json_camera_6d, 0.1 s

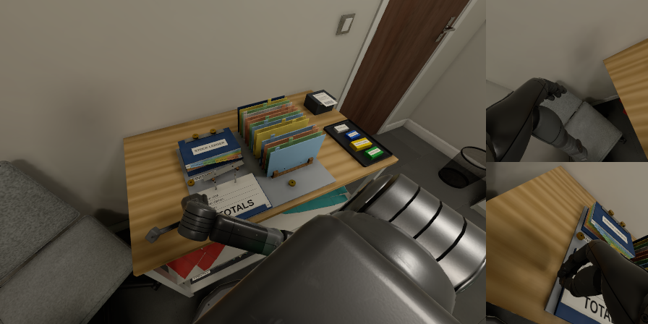R -157 184 640, -1 64 77, -40 -71 58, 0, tips 15 42 124, 24 51 125, 6 51 125, -10 41 60, -21 40 55. L -465 -40 320, 0 64 77, 62 61 -50, 96, tips 15 12 123, 21 -106 124, 4 -106 125, -13 -107 122, -28 -104 102. Base. Head -38 50. Camera 662, 0 -64 -77
{"right": {"position": [-0.157, 0.184, 0.640], "rotation": [-0.916, 0.305, -0.260, -0.401, -0.707, 0.583], "gripper": 0.000, "thumb": [0.015, 0.042, 0.124], "index": [0.024, 0.051, 0.125], "middle": [0.006, 0.051, 0.125], "ring": [-0.010, 0.041, 0.060], "little": [-0.021, 0.040, 0.055]}, "left": {"position": [-0.465, -0.040, 0.320], "rotation": [0.787, -0.473, 0.396, 0.617, 0.605, -0.503], "gripper": 0.096, "thumb": [0.015, 0.012, 0.123], "index": [0.021, -0.106, 0.124], "middle": [0.004, -0.106, 0.125], "ring": [-0.013, -0.107, 0.122], "little": [-0.028, -0.104, 0.102]}, "base": [0.000, 0.000, 0.000], "head": [-0.664, 0.873]}

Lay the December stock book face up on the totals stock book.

{"right": {"position": [-0.158, 0.144, 0.648], "rotation": [-0.916, 0.297, -0.269, -0.400, -0.728, 0.557], "gripper": 0.002, "thumb": [0.015, 0.037, 0.124], "index": [0.024, 0.057, 0.125], "middle": [0.006, 0.056, 0.125], "ring": [-0.010, 0.041, 0.064], "little": [-0.021, 0.040, 0.057]}, "left": {"position": [-0.465, -0.039, 0.320], "rotation": [0.787, -0.473, 0.397, 0.617, 0.605, -0.504], "gripper": 0.096, "thumb": [0.015, 0.012, 0.123], "index": [0.021, -0.106, 0.124], "middle": [0.004, -0.106, 0.125], "ring": [-0.013, -0.107, 0.122], "little": [-0.028, -0.104, 0.102]}, "base": [0.000, 0.000, 0.000], "head": [-0.664, 0.873]}
